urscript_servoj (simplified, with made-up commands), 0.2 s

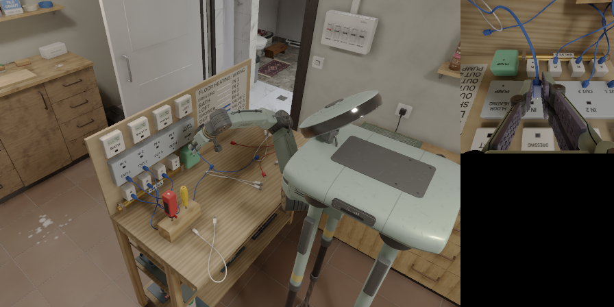R joints 49 107 -54 120 88 -102 72, 685 90 1083, 59 0 -81, 0 100 0, 13. Torso joints 594. Base. Camera -125 860 1919, 49 -62 -62, -78 -63 1
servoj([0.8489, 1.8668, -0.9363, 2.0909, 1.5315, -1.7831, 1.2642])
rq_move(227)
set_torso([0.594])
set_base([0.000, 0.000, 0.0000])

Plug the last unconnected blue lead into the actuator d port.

servoj([0.8475, 1.8265, -1.0741, 2.0494, 1.5426, -1.7191, 1.2245])
rq_move(254)
set_torso([0.595])
set_base([0.000, 0.000, 0.0002])
